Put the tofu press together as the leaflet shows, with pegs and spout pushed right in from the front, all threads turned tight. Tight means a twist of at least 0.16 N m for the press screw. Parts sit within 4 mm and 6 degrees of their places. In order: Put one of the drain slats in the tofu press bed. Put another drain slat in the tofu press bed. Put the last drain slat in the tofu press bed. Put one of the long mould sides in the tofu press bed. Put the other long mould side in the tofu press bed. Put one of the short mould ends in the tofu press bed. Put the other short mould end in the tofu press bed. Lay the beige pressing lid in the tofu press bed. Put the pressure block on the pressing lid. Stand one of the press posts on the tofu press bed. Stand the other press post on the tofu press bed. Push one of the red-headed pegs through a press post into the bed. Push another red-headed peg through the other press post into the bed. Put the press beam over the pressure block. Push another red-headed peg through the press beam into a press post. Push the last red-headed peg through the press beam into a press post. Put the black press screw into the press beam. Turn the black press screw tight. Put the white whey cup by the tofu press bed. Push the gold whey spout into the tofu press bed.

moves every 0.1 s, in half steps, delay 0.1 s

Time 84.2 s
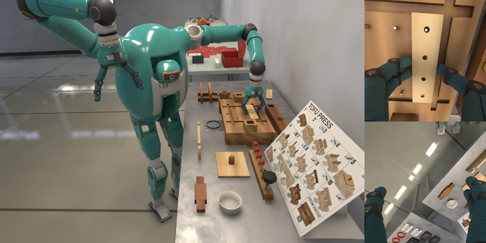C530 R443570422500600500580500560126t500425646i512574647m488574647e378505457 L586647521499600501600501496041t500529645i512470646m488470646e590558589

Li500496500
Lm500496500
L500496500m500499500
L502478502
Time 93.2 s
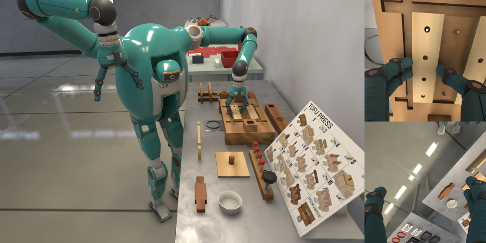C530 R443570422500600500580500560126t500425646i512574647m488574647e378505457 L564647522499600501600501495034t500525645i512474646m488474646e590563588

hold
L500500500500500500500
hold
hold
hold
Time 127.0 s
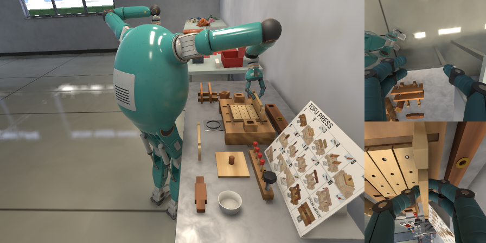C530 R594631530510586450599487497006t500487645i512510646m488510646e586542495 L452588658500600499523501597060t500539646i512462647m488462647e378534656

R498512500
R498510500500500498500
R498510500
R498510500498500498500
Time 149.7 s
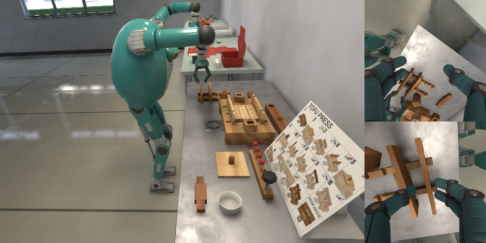C530 R524637614500600500400500510029t500476645i512523647m488523647e525553544 L519588687499600500588501548060t500539646i512462647m488462647e468534741

R499528508500492500500
hold
hold
hold
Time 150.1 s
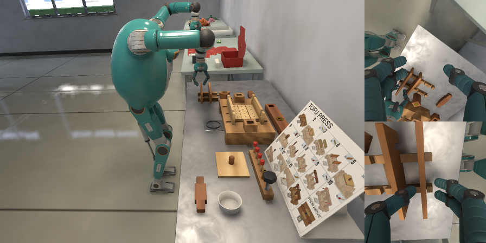C530 R524642615500600500400500504029t500476645i512523647m488523647e525555546 L519588687499600499588501548060t500539646i512462647m488462647e468534741

R506516501
R510534502
R506544501
R502546500
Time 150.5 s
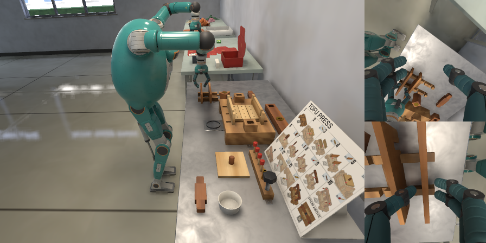C530 R525648615500600500400500504029t500476645i512523647m488523647e525560546 L519588687499600499588501548060t500539646i512462647m488462647e468534741

R500538500
R500526500
R500514500
hold
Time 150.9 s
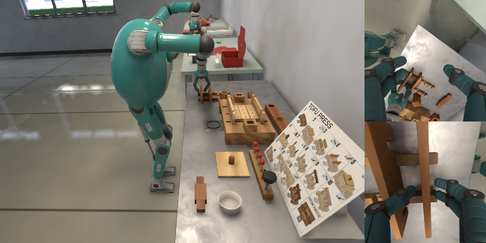C530 R525654615500600500400500504029t500476645i512523647m488523647e525564547 L519588687499600499588501548060t500539646i512462647m488462647e468534741

hold
Rt500503500i500495500m500496500
Rt500504500i500494500m500495500
Rt500504500i500494499m500495500
Rt500504500i500494499m500495500
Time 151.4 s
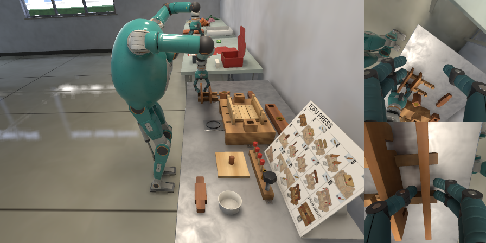C530 R525654615500600500400500504022t500479645i512518647m488519647e525564547 L519588687499600499588501548060t500539646i512462647m488462647e468534741

Rt500504500i500494500m500495500
Rt500504500m500495500
Rt500504500i500495500m500495500
Rt500504500i500495500m500495500
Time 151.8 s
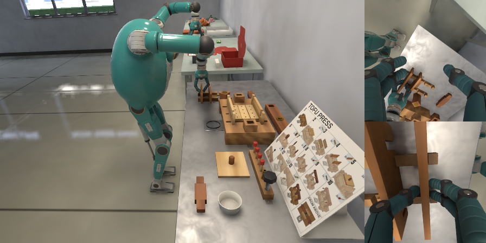C530 R525654615500600500400500504012t500484645i512513647m488514647e525564547 L519588687499600499588501548060t500539646i512462647m488462647e468534741

Rt500499500i500499500m500495500
Rt500501499i500498499m500499499
Rt500510496i500492497m500494497
Rt500519492i500487494m500488494
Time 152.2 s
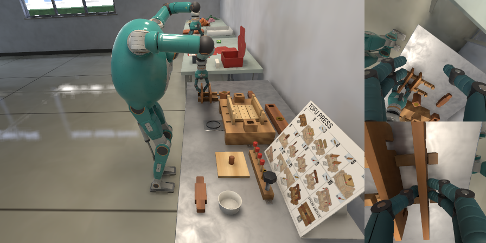C530 R525654615500600500400500504010t500484645i512511647m488511647e525564547 L519588687499600499588501548060t500539646i512462647m488462647e468534741

Rt500523488i500482491m500483492
Rt500522489
hold
hold
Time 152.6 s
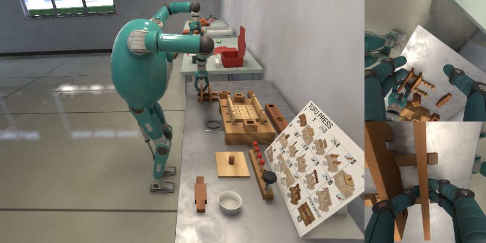C530 R525654615500600500400500504006t500487644i512510646m488510646e525564547 L519588687499600499588501548060t500539646i512462647m488462647e468534741

R502482500
R502464500
R500452498
R504446490e503458484
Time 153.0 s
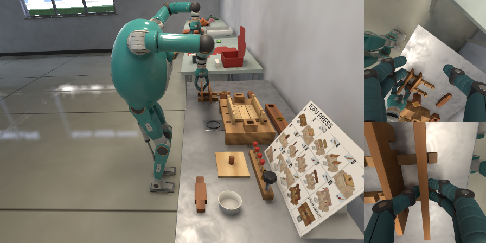C530 R525649615500600500400500504006t500487644i512510646m488511646e525560546 L519588687499600499588501548060t500539646i512462647m488462647e468534741

R513438470500502500500e500450464
R523430447500504500500
R530432430500506500500
R531438424500506502500
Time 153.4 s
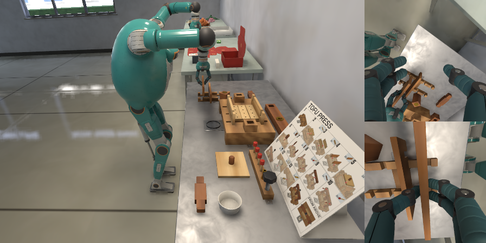C530 R529635607500600500400500506006t500487644i512510646m488511646e524549534 L519588687499600499588501548060t500539646i512462647m488462647e467534741

R533442422500510502500
R534444420500514500500
R536448417500518500500e467462428
R536452415500524500500e464464433
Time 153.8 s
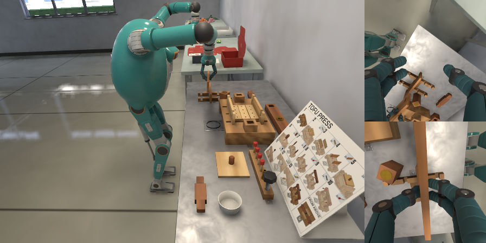C530 R536622590500600500401500515006t500487644i512510646m488511646e518541517 L519588687499600499588501548060t500539646i512462647m488462647e468534741

R536458415498534500500
R536468415498542502500
R535480423500550500500
R530494430500554500500
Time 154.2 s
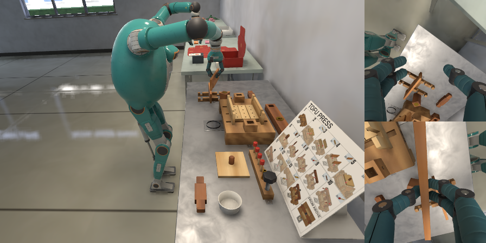C530 R544614571500600500409500542006t500487644i512510646m488510646e510537504 L519588687499600499588501548060t500539646i512462647m488462647e468534741

R529500434500556500500
R529500436498556502500e478494474
R527500438498556502500e480492476
R527498438500556500500e480496476
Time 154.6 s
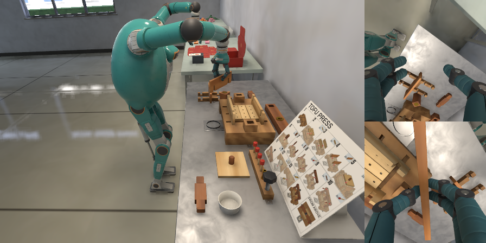C530 R551613556500600500435500576006t500487644i512510646m488510646e505537498 L519588687499600499588501548060t500539646i512462647m488462647e467534741

R529502434500556500500e480500476
R532498428500554500500
R534500420500550500500
R539500411498544500500
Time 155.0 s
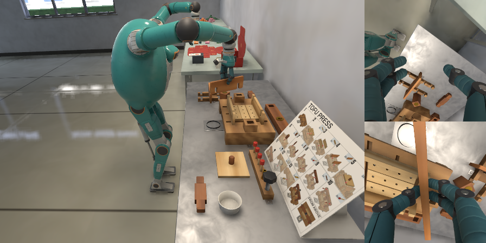C530 R557614540500600500472499596006t500487644i512510646m488510646e501537492 L519588687499600499588501548060t500539646i512462647m488462647e468534741

R542500406498534500500
R542500406500524500500
R542500406500518498500e495506493
R540500405500514498500e500506498
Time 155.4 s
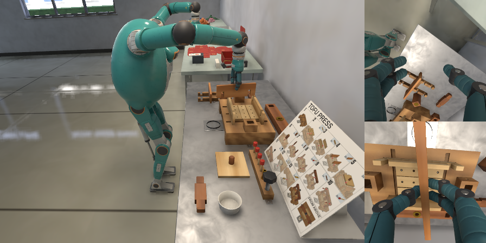C530 R566614520500600500496500600006t500487644i512510646m488511646e499539490 L519588687499600499588501548060t500539646i512462647m488462647e468534741

R539500411498510500500e508512503
R534506420498508500500e513518506
R523522447e511520506
R512528474e508518503
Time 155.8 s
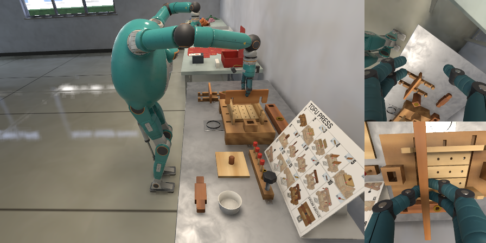C530 R573615501500600500504500600006t500487644i512510646m488510646e501543491 L519588687499600500588501548060t500539646i512462647m488462647e468534741

R504522490e506512503
R500508498e502504500
R502498500e500498500
R500502500500502500500
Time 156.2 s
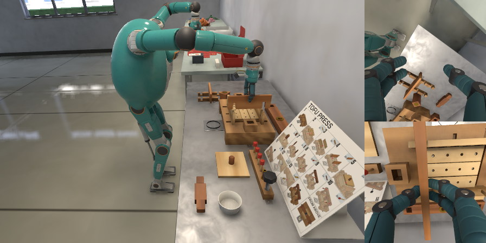C530 R574618499500600500503500600006t500487644i512510646m488511646e501545491 L519588687499600500588501548060t500539646i512462647m488462647e468534741

hold
hold
R498504502502500500500
R498510502504502499500
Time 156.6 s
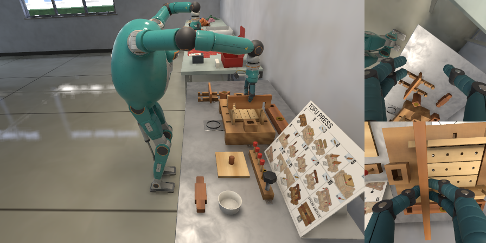C530 R574619499500600500504500600006t500487644i512510646m488511646e501545491 L519588687499600500588501548060t500539646i512462647m488462647e468534741

R498516500504504499500
R498518500
R498520500502500500500
R500522500
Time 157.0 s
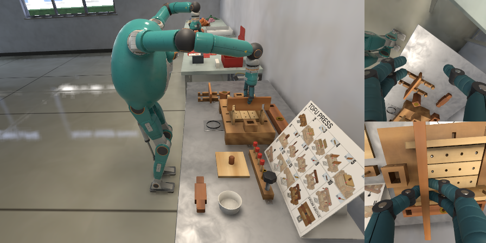C530 R574622499500600502506498600006t500487644i512510646m488511646e501547490 L519588687499600500588501548060t500539646i512462647m488462647e468534741

R500530500
R500538500
R500538500
R500534500
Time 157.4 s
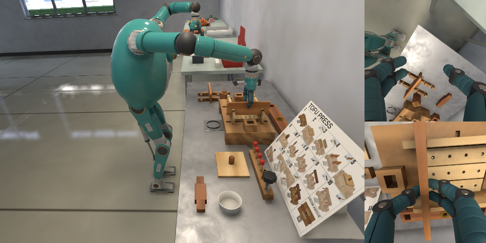C530 R574630499500600503505497600006t500487644i512510646m488511646e502551490 L519588687499600499588501548060t500539646i512462647m488462647e468534741

R500520500
Rt500520490i500481491m500483492
hold
hold
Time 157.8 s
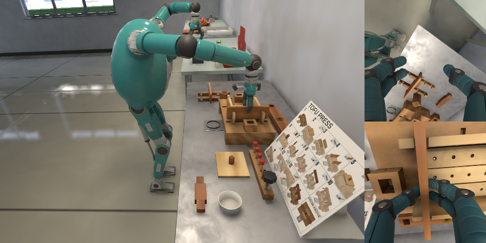C530 R574633499500600503505497600006t500487644i512510646m488510646e502552491 L519588687499600499588501548060t500539646i512462647m488462647e468534741

hold
R500502500498500500500
R500504500496500499500
R500508502
R500510502498498500500
R500512500
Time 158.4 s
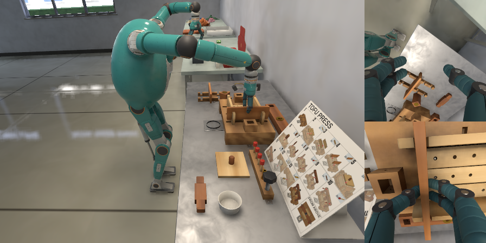C530 R574635499501600501505499600006t500487644i512510646m488510646e502553491 L519588687499600499588501548060t500539646i512462647m488462647e468534741

R500510500500500500500
R500510500
R500510500e503498505
R500510500
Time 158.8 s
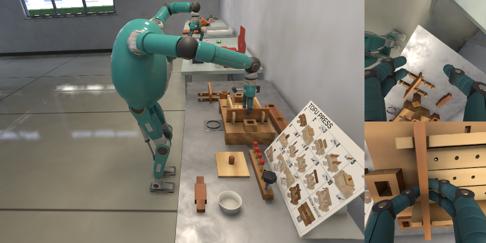C530 R574637499501600501505499600006t500487644i512510646m488510646e503554491 L519588687499600499588501548060t500539646i512462647m488462647e468534741

R500510500
R498514500
R498518500
R500500500
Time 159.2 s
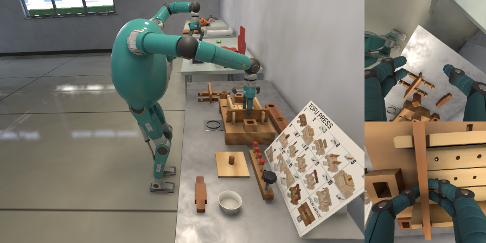C530 R574638499501600501505499600006t500487644i512510646m488510646e503554492 L518588687499600499588501548060t500539646i512462647m488462647e468534741

hold
hold
hold
hold
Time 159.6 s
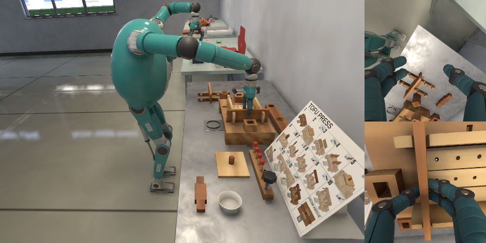C530 R574638499501600501505499600006t500487644i512510646m488510646e503554492 L519588687499600499588501548060t500539646i512462647m488462647e468534741

hold
R500500500
R498498502
R498496502
hold
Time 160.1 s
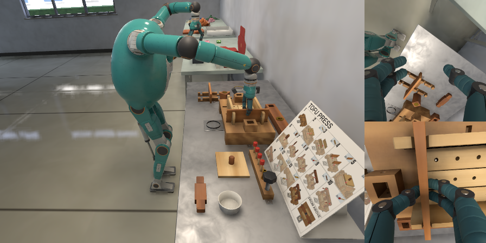C530 R574637499501600501505499600006t500487644i512510646m488510646e503553491 L519588687499600500588501548060t500539646i512462647m488462647e468534741

R500500500
R500506502
R500510502
R500512500
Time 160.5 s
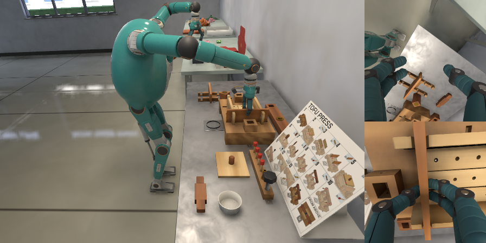C530 R574638499501600501505499600006t500487644i512510646m488510646e503554491 L519588687499600499588501548060t500539646i512462647m488462647e467534741

R500518500500500500500
R500500500
hold
hold
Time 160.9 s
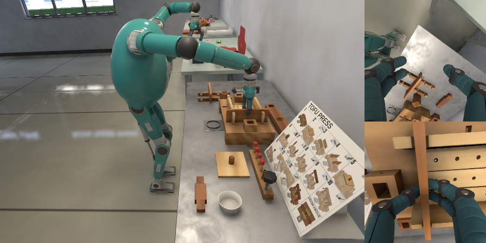C530 R574638499501600501505499600006t500487645i512510646m488510646e503554491 L519588687499600499588501548060t500539646i512462647m488462647e468534741

hold
hold
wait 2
R500500500
R500498500
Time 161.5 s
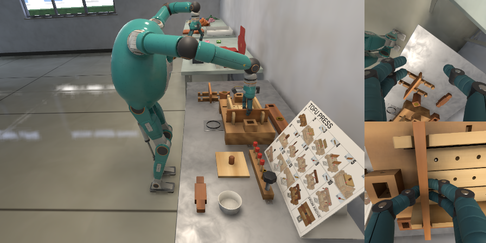C530 R574637499501600501505499600006t500487645i512510646m488510646e503554491 L519588687499600500588501548060t500539646i512462647m488462647e468534741

hold
R500498498
R498502498
R498508500
R500510500
R500512500 L500500500
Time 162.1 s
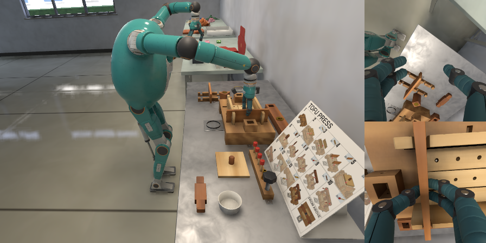C530 R573638499501600501505499600006t500487645i512510646m488510646e503554491 L519588687499600499588501548060t500539646i512462647m488462647e468534741

R500512500
hold
hold
hold
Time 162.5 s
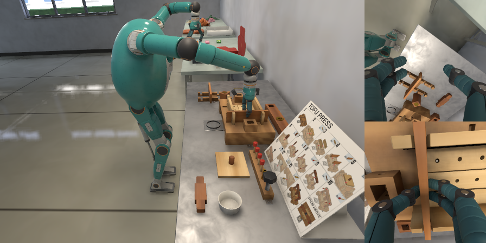C530 R574640499501600501505499600007t500486645i512510646m488511646e503555492 L519588687499600499588501548060t500539646i512462647m488462647e468534741

Rt500515493i500487494m500488495
R500502500t500504499i500496499m500496499
Rt500499500i500501500m500501500
Rt500498500i500502500m500502500
Rt500497500i500503500m500503500
Rt500496500i500505500m500505500
Rt500494500i500507500m500507500
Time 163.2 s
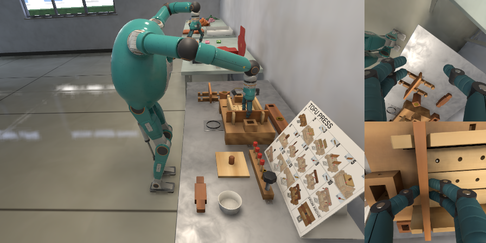C530 R574640499501600501505499600014t500483645i512514647m488514646e503555491 L519588687499600499588501548060t500539646i512462647m488462647e468534741

Rt500497500i500506500
hold
R500496500
R498476500
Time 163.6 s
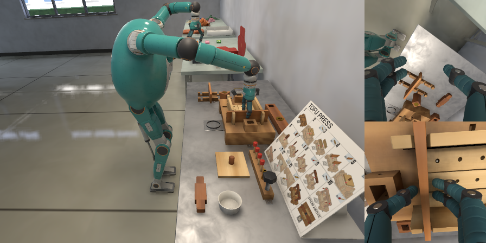C530 R573640499501600501505499600023t500479645i512519647m488519646e503555491 L519588687499600499588501548060t500539646i512462647m488462647e468534741

R497456504498498498500t500499500
R493446519498492500500
R488448538500486500500t500497500i500503500m500503500
R480462560500476500500e494468499
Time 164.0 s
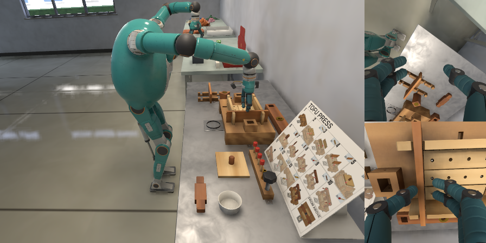C530 R572629503502600500499500600025t500478645i512520647m488520646e500549489 L519588687499600499588501548060t500539646i512462647m488462647e467534741

R475478579500468500500e499474504
R473484591500466502500e505482507
R470490592500464502500i500501500m500501500e509488510
R471490590500464500500e510488512
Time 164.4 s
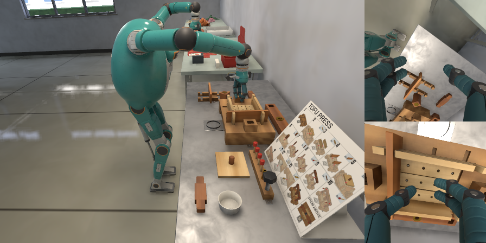C530 R566625522501600500474500597029t500477645i512523647m488523646e501544491 L519588687499600499588501548060t500539646i512462647m488462647e468534741

R471488590500464500500
R469498590500464502500
R470498592500464500500
R471504590500464500500
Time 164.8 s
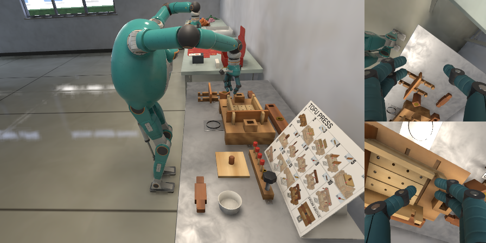C530 R560624542501600500448501586029t500477645i512523647m488523646e505543495 L519588687499600500588501548060t500539646i512462647m488462647e468534741

R471508590500464500500e530500537
R471512590500464502500e533500544
R473512591500464502500e533504548
R471512590500464500500e532508550
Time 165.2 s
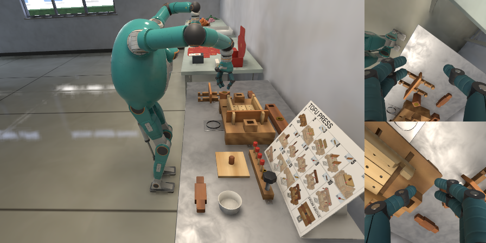C530 R554626562500600500427501568029t500477645i512523647m488523646e512544505 L519588687499600500588501548060t500539646i512462647m488462647e468534741

R471512590500466500500e532510554
R471516590500464500500e533512558
R473514591500464500500e530512562
R471516588500464500500e528516565
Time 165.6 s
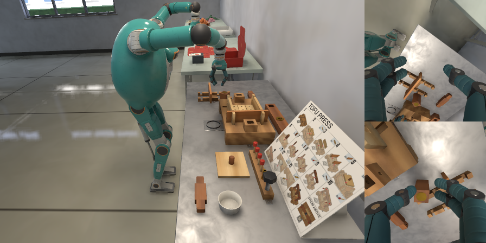C530 R547629583500600499411501546029t500477645i512523647m488523646e519546518 L519588687499600500588501548060t500539646i512462647m488462647e468534741

R473516591502464500500e525516569
R473520589502466500500e522518573
R471520588500466500500e518520576
R474522585500466500500e514520575
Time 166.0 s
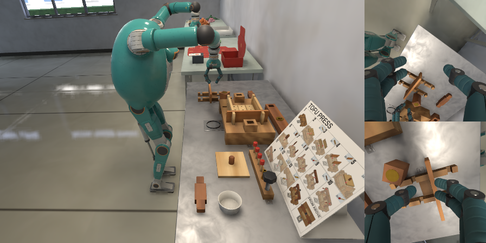C530 R541633603500600500402500520029t500477645i512523647m488523646e524550534 L519588687499600500588501548060t500539646i512462647m488462647e468534741

R475528575500470500500e509522568
R484538548500480500500
R492540523502490500500
R497528508
